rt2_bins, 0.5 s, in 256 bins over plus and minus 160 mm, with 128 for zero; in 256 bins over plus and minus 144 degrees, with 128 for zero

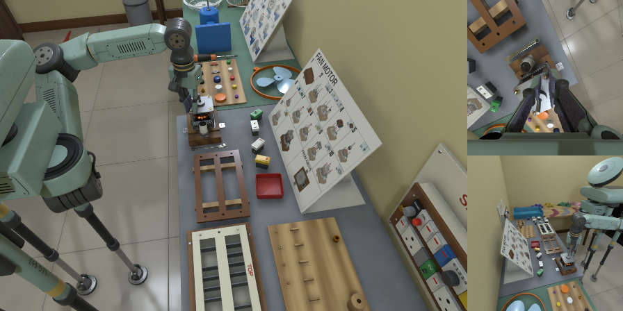R 516 317 131, 0 0 -100, -87 49 0, 14. Base. Camera 571 -477 770, 6 66 -75, 99 -14 -4

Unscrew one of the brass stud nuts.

0 128 128 128 128 128 128 255 128 128 128
